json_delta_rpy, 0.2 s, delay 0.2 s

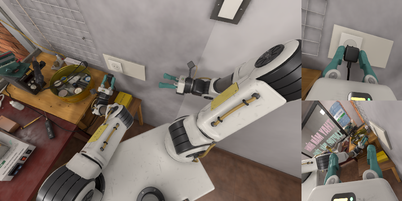R 323 -229 482, 65 75 -7, 68 -62 -39, 72. L 564 -13 321, 62 -63 47, -71 -71 0, 32. Camera 2 -28 983, 44 -19 -88, -40 -92 0

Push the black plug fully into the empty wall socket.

{"left": {"position": {"x": 8.6, "y": -8.7, "z": 4.7}, "rotation": {"roll": -2.2, "pitch": -2.1, "yaw": 0.5}, "grip": 0.00}}
